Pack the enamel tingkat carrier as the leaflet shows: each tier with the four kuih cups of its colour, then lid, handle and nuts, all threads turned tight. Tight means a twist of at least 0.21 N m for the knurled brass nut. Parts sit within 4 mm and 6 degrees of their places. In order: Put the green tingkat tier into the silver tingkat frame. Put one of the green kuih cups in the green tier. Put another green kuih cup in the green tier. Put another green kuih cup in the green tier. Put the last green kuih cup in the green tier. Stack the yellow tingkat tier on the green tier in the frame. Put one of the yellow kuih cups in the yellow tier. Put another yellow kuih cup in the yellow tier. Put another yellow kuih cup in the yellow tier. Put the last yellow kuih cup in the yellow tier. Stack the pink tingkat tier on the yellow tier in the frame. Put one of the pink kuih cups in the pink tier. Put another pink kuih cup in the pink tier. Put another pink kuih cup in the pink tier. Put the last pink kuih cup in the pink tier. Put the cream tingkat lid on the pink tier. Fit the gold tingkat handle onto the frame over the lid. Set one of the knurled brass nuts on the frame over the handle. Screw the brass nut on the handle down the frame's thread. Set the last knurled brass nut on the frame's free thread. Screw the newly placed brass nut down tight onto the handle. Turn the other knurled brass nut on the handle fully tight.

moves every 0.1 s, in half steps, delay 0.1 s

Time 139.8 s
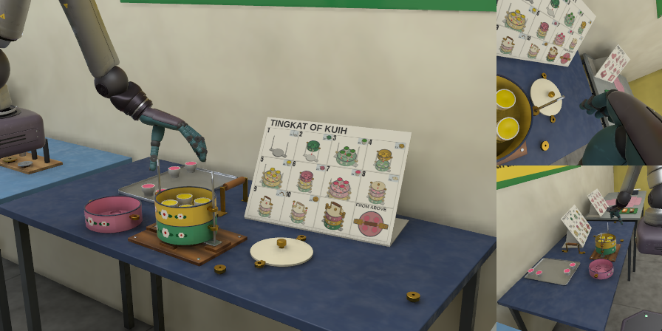C517 R457602589518595475598486516096t515488623i521606624m504606625r488607621l472602603e400474575

B443469500
B444469500
B447471500
B453474501
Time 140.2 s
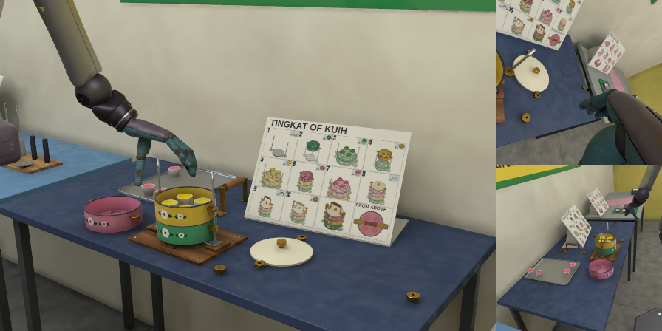C517 R453602562517595475598486516096t515488623i521606624m504606625r488607621l472602603e396474549

B461479501
B471485500
B483491500
hold
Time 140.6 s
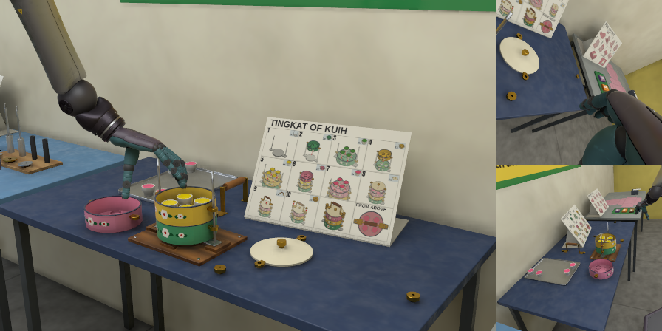C517 R451602545518595475598486516096t515488623i521606624m504606625r488607621l472602603e393474529

hold
hold
hold
hold
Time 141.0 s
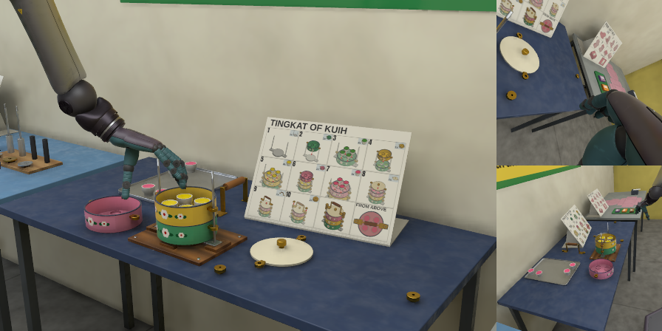C517 R451602546518595475598486516096t515488623i521606624m504606625r488607621l472602603e393474528

hold
hold
hold
R492490507500498500500t500514501i500491501m500490500r500490500l500492504
R485484518502496499500t500516501i500488501m500488500r500487500l500490505
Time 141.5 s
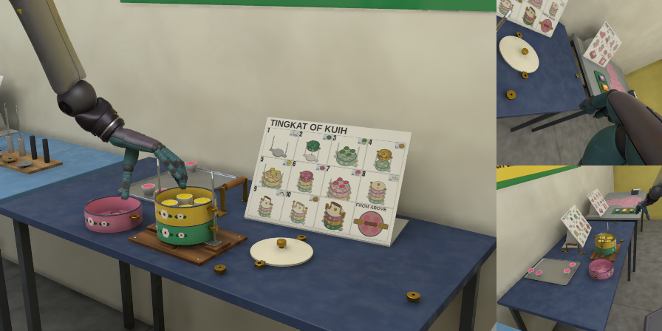C517 R451602545518595475598486516096t515488623i521606624m504606625r488607621l472602603e393474528

R467494546503490498500t500514500i500487500m500488500r500488500l500490504
R447510571508486498500t500512500i500489500m500488500r500488500l500489502
R427530600510480497500t500514500i500488500m500488500r500488500l500488501e545528513
R416540616511474496500t500514500i500488500m500488500r500488500l500487500
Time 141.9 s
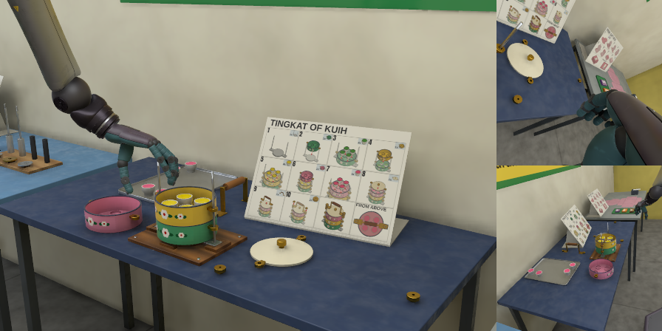C517 R447601551519595477597485520068t515506624i521589625m504591625r488591622l473588609e392473530

R409544627514472496500t500512500i500488500m500488500r500488500l500488500
R406546631514472496500t500509500i500488500m500488500r500488500l500495500e589574551
R405546632515472498500t500507500i500493500m500489500r500489500l500495500e591584566
R404546631515472498500t501502500i500498500m500499500r500494500l500497500e589596582
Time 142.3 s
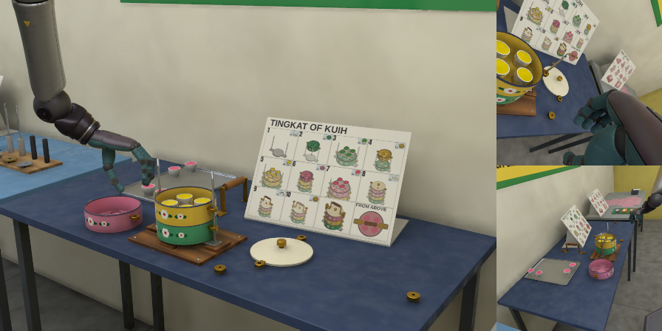C517 R433608571524596487593481533037t515522624i521573626m504575625r488574622l472573609e403481535

R405546632515472498500t500501500i500497500m500496500r500497500l500497500e579602597
R405546632515472498500t500501500m500499500e566606610
R405546632513472499500t500506499i500495499m500497499e551606619
R404546631514470501500t500502500i500499500m500499500e533604620
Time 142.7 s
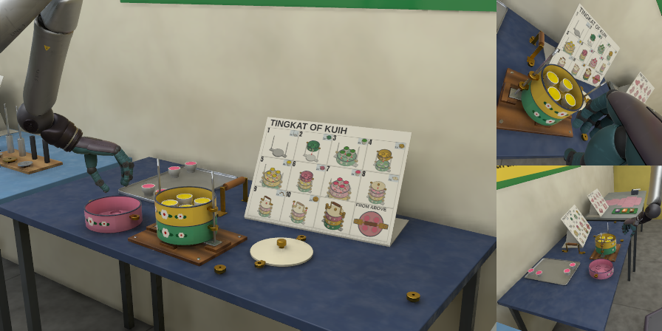C517 R418616593526596499586477545028t515525624i521568625m504569625r488568622l472570609e417497549

R404546631514470501500t500505499i500497500m500498500e518602622
R405548630514472501500t500498500i500501500m500499500e503598622
R409552627514472501500e491596617
R414560620514474501500t500497501e485598607
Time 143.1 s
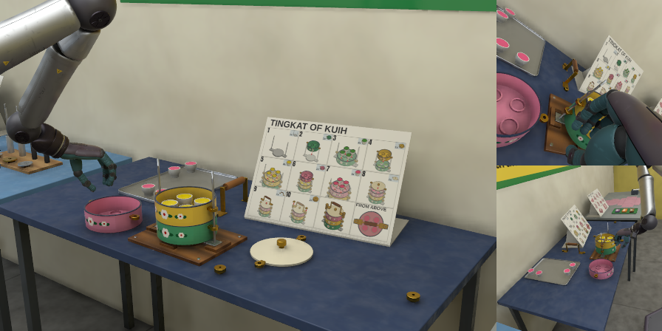C517 R403624615526596510578473557022t515529624i521566625m504567625r488568622l472570609e421514569

R430574596513478502500
R448586569508484502500
R470582539
R485566518503496501500
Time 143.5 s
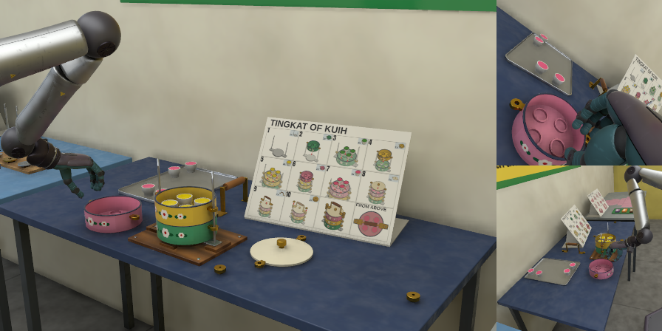C517 R391635633523595519570470564026t515526625i521567625m504567625r488568622l472570609e418530585

R493540504
R497518499
hold
hold
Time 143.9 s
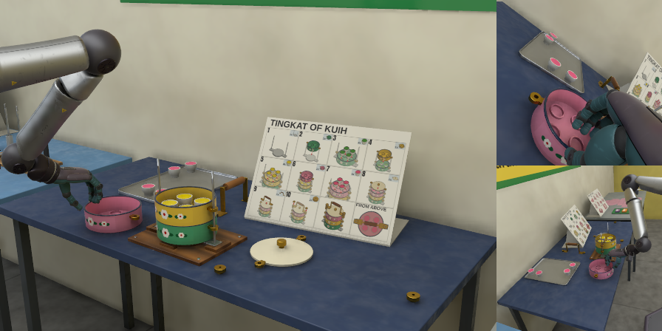C517 R389644636523595521569469565026t515526625i521567625m504567625r488568622l472570609e417538590

hold
R501514497
R501528497
R501548497e500546504
R501558497500498500500
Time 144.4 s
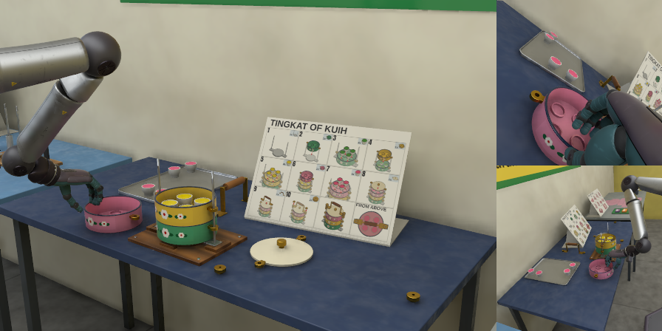C517 R389646636523595521569469565026t515526625i521567625m504567625r488568622l472570609e417540590

R501558497
R501548497
R499530498
R501516497
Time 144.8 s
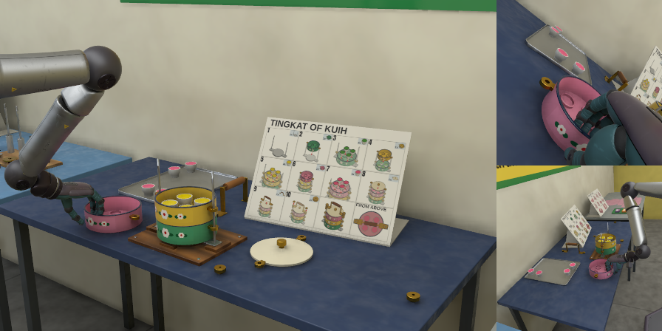C517 R389655636522595521569469566026t515526625i521567625m504567625r488568622l472570609e416548591

hold
hold
hold
R499498498t500506500i500496501m500496501r500495500l500495500
hold
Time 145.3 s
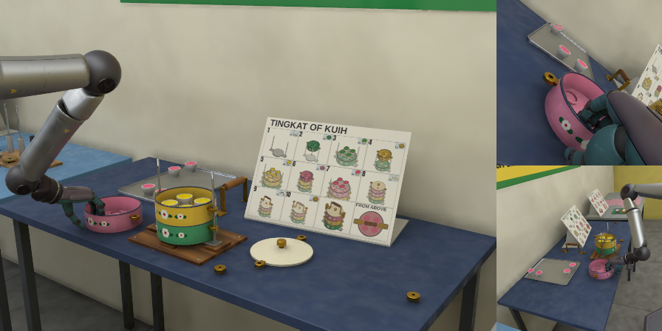C517 R389657636522595521569469566026t515526625i521567625m504567625r488568622l472570609e416549592

Rt500506500i500495500m500495500r500495500l500495500
Rt500505500i500493500m500494500r500495500l500495500
Rt500505500i500493500m500494500r500495500l500497500
Rt500505500i500493500m500494500r500495500l500501500
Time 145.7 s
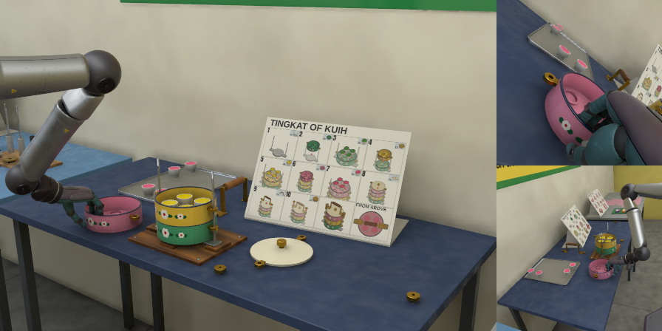C517 R389657636522595521569469566012t515534625i521561626m504561626r488561622l472564609e416549592

Rt500500499i500492499m500494499r500495500
Rt500500499m500494499r500495500
Rt500505499i500497499m500499500r500492500l500499500
Rt501513497i500495498m500500499
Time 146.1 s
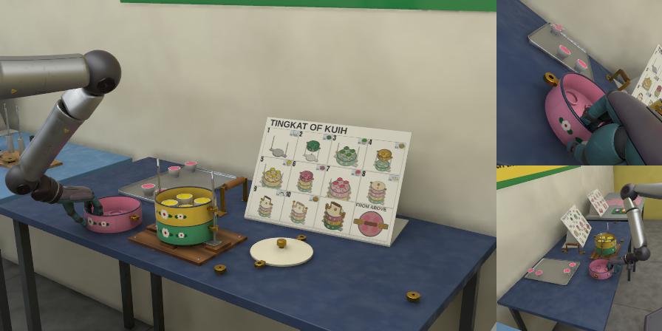C517 R389657636522595521569469566003t515535624i521553626m504553625r488555622l472565609e416549592

Rt502519494i499493497m500499499r500497499
Rt502521492i499491496m500497498r501494497l501498500
R501496497i499489496
R501484497i500488495
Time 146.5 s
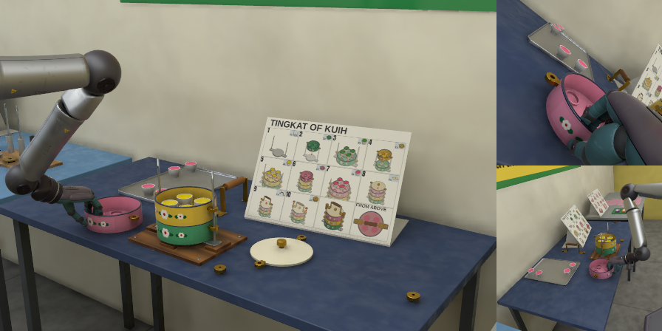C517 R389657636522595521569469566000t515538624i520554626m504552624r487553623l472564609e416549592

R501468497t501516494i500490496m500499499r501496498l500499500
R500442500
R500426500m500499500l500499500
R499426498t500517494i498489496e509440483
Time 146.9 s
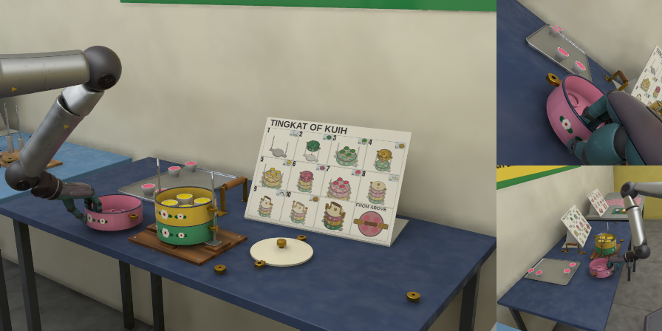C517 R389653636522595521569470566000t516538624i522554626m504552624r488552622l473562609e416546591

R499436498t501518493i498489495l500499500
R499460498t501519492i499488495m500498499l500499500
R499478498l500499500
Rr500496498l500498500
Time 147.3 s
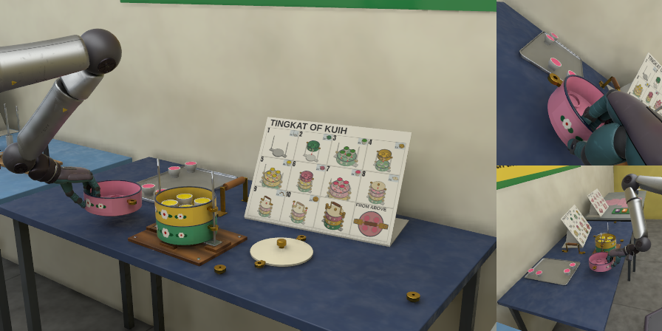C517 R389642636522595521569470566000t516539624i520554625m504552624r488552622l473561609e417537589

R501496497502500499500
hold
hold
R499482498
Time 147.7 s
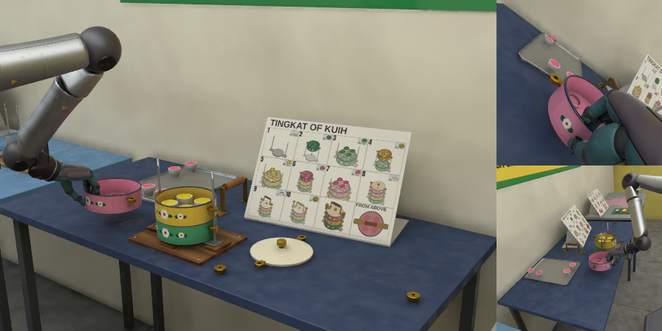C517 R389642636522595521569470566000t516538624i521554626m504552624r487551622l472560610e417536588

R499464498
R499432498t500518493r501496498l500498499
R499402498e499414471
R501372497e496384451
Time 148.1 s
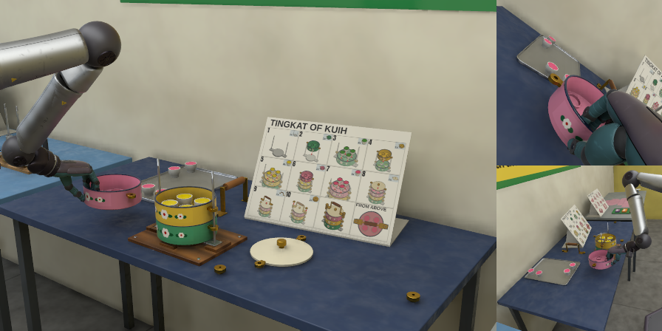C517 R389637636522595521569470566000t516538624i521554626m504552624r487551622l472559609e417532587

R508352493e488360430
R525346483501498497500t499518493l500501500e482342401
R547352469501496497500
R579378450501494497500
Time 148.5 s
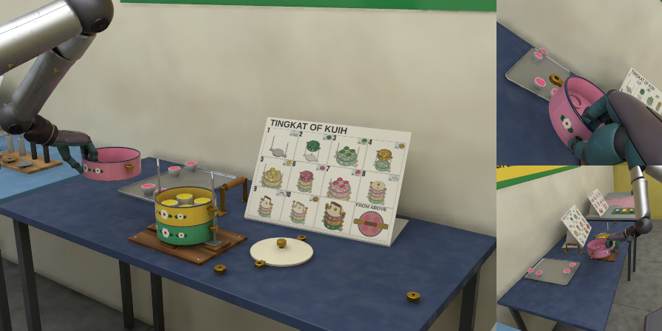C517 R390615635522595521569469566000t516538624i521554626m504552624r488551622l473559609e416511577

R607408433502490496500e463376319
R627442421502490496500e468416316
R638466415502488496500e472450323
R642480414501488497500e475476335
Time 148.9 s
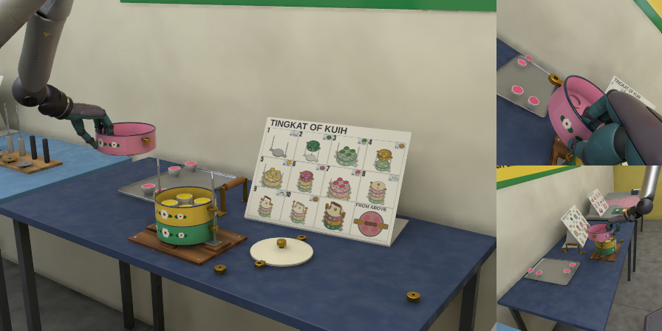C517 R405599627522595523566468569000t516538624i521554626m504552624r488551622l473560609e411489550

R644488413501488497500e479496345
R639498414501488497500e488522353
R632512416502488496500
R606542431
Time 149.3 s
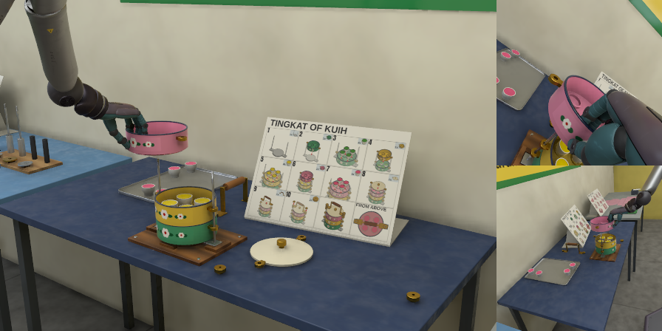C517 R429596613521595524560468573000t516538624i521554626m504552624r488551622l473560609e407487525

R575566450502494496500
R540574473
R516562488
R502538496
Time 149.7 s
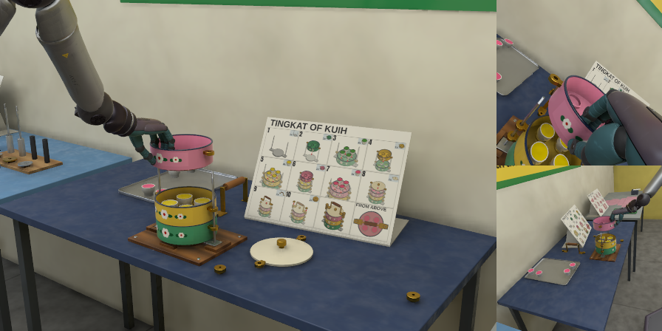C517 R443605604521594526557466575000t516538624i521554626m504552624r488551622l473560609e412500510

hold
hold
hold
hold
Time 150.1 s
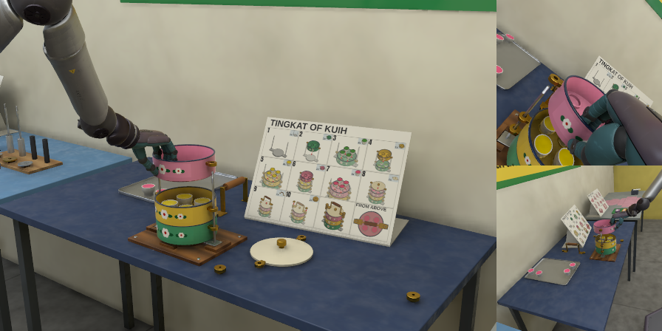C517 R444610604522594526557466575000t516538624i521554626m504552624r488551622l473560609e415505509

R497506499
R497516499502498499500t498518493
R497524499
R499524498
R499522498
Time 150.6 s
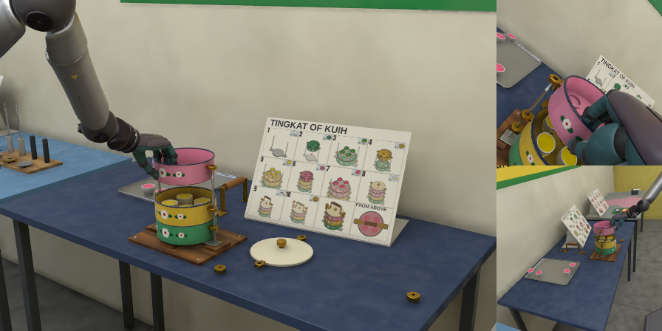C517 R444613604521594527556466575000t515538624i521554626m504552624r488551622l473560609e416508509

R497518499
R497512499
hold
hold
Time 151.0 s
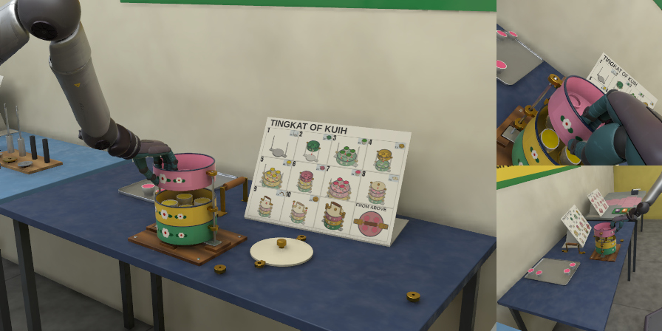C517 R444616604521594527556466575000t515538624i521554626m504552624r488551622l473560609e418511509

hold
R497512499
R496528498e512536493
R496544498503500501500e517554490
R496550498e518560491
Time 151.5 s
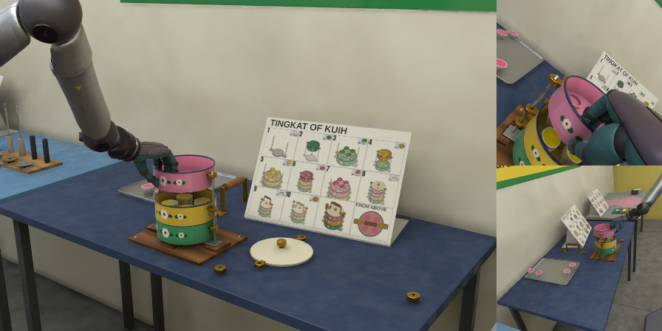C517 R444618604521594527556466575000t515538624i521554626m504552624r488551622l473560609e419513509

R497544499e516552495
R497534499e512540497
Re506524499
hold
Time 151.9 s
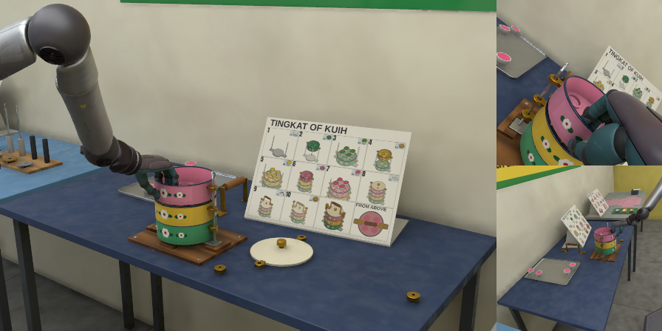C517 R444626604521594528556466575000t515538624i521554626m504552624r488551622l473560609e422522508

hold
R497502499500500500500t498513496i499491497m500499500
R497500499t499504499i500497499m500499500r500499499
R497492499t500499500i500501500m500501500r500501500l500501500
R497482499t500497500i500503500m500503500r500503500l500503500
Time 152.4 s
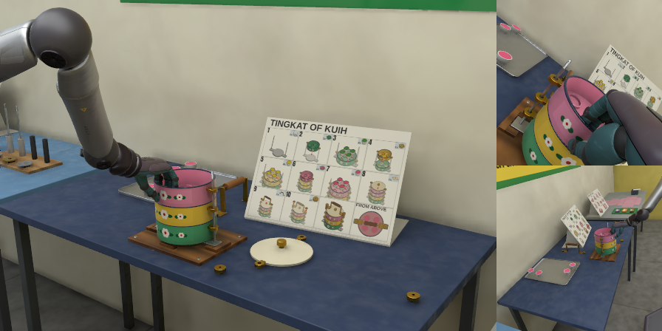C517 R444627604521594527556466575000t515538624i520555626m504552624r487552622l473560609e422523508

R497474499t500495500i500505500m500505500r500504500l500506500
R499470498t500488499i500513499m500513500r500513500l500509500e490474495
R497478499t500491500i500510500m500512501r500510500l500506500e492482495
Rt500495500r500509500l500503500e496490498
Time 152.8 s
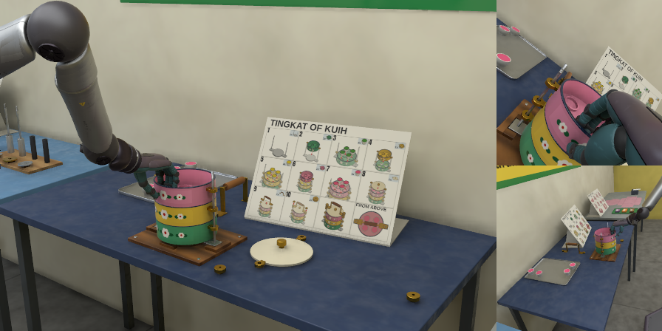C517 R444624604521594527556466575014t515531624i521561626m504559624r487558622l473566609e421519508

Rm500503501r500505500
hold
Rm500501500
hold
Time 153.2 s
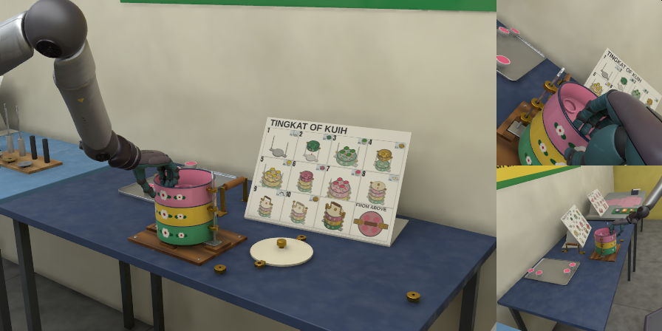C517 R444622604521594528556466575026t515526624i521568626m504567625r487568622l473569609e420518508

Rt499499500i500502500m500500499
Rt499491502i499511502m500493496r500495497l500499500
Rt499478502i497524501m501481478r501479484l503487495
Rt500470499i495531498m502477460r502474467l506472479
Rt501472497i496525496m502487460r503481454l506472461
R496498498m501493476l502486460
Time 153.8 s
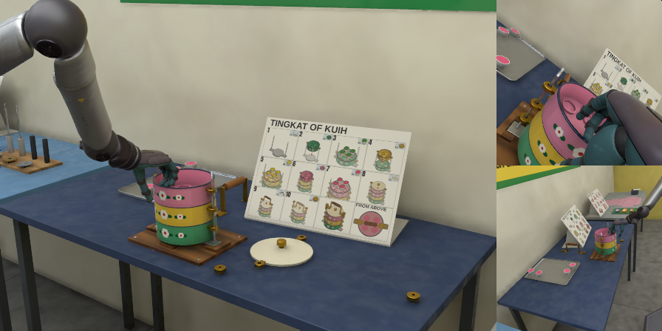C517 R444622604521594528556465575051t514505626i518592627m505549603r488548604l477553601e421518508

Rm500500490l500499477
Rm500500495l500502491
Rr500501496l500501497
R497490499t500511501i500489501
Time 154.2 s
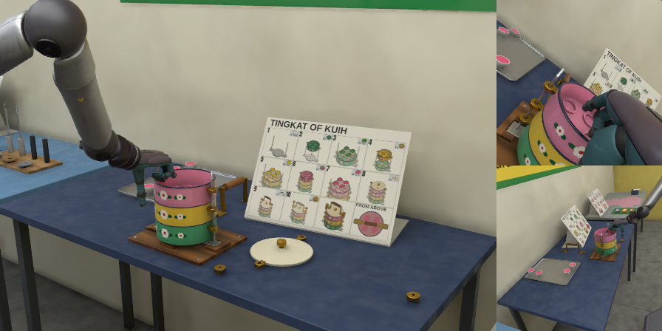C517 R444622604521594528556466575071t515488623i515605624m506543575r490539570l479539562e420518508

R497474499
R498446501500502500500t500514501i500485501
R497416507t500512500i500486500e466414513
R495396531496510505500t500512500i500487500e459380555
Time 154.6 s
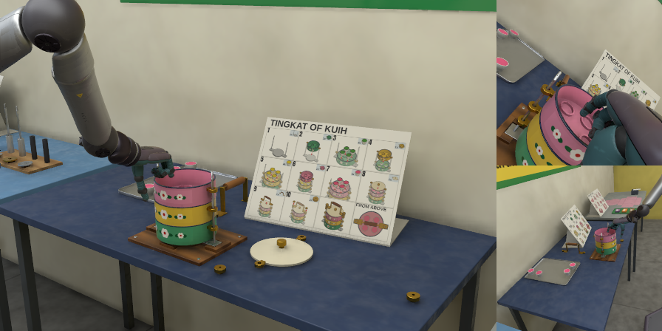C517 R444619604521594528556466575052t515500624i515592625m506543574r490540567l478539560e419515508

R490394569493520511500t500510500i500495500e453358619
R485420610491530517500t500504500i500497500e463374674
R481464640490538522500t500503500e476414708
R481506654491544524500t500503500i500493500r500500499l500500499
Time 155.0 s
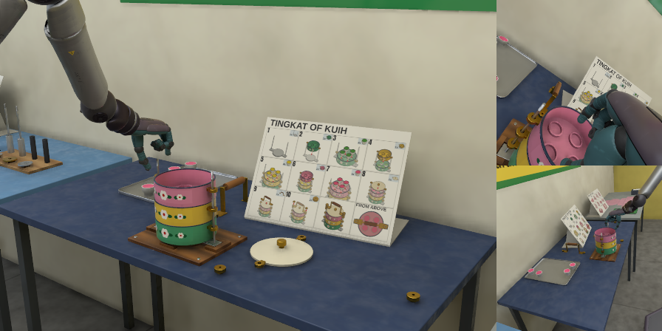C517 R443603612518596523564471571034t515513625i515581625m506543574r490540567l478539560e413495523

R481536659493546527500t500500499i500498500
R481550661493548527500t500500499i500501500e489528703
R479556660496548528500t500499500e488552682
R478558661496548528500e491572662
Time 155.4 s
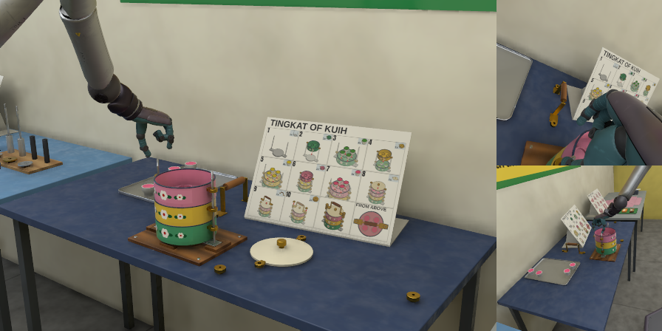C517 R441607637508598516583484553031t515514624i515578625m506543574r490540566l478539559e411492557

R477560659499548529500e495592643
R478564653501546529500t500501500
R480572645505544527500
R481584628506540525500
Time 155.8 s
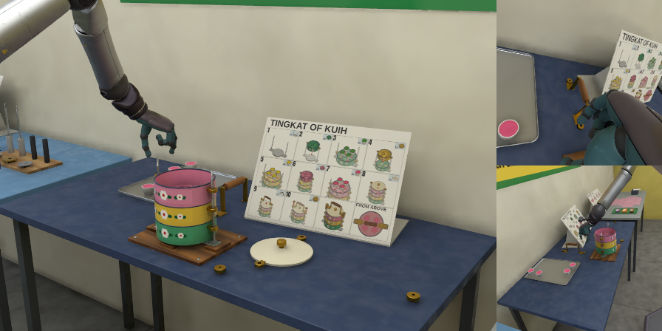C517 R437616664496599514596499529032t515514624i515579625m506543574r490540566l478539559e411505581

R485600607505532520500
R489610582504526514500
R494616555503518510500
R496606533503512505500
